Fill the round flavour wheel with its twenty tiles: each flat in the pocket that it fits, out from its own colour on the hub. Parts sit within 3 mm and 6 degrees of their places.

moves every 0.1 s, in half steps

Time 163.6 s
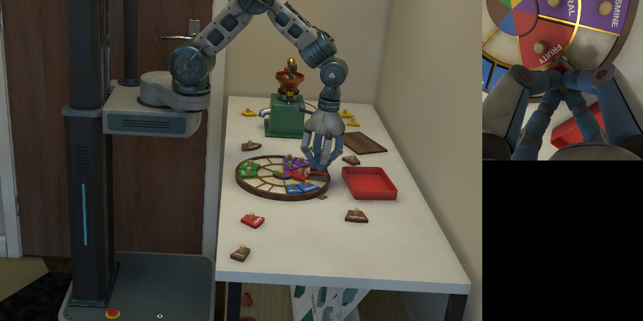C523 R566681668495600496599506513006t500488658i513500658m500514657r487500657e516570684

R499510496
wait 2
Rt500512493i481501489m501481489r517501490
hold
R501502502
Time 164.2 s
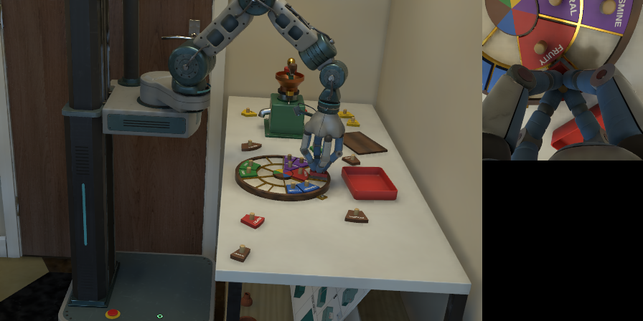C523 R566682668495600496599506513006t500488657i513500658m500514657r487500657e516570683

R501506504499500498500
R501510504
R501512502
R500512500
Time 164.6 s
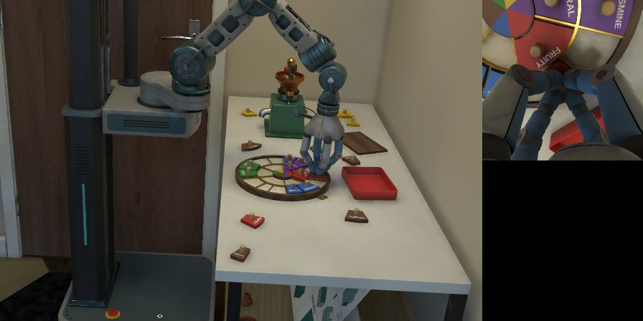C523 R566684668496600496599505513006t500488657i513500658m500514657r487500657e517571684

R500510500
R500508500
hold
R500502500
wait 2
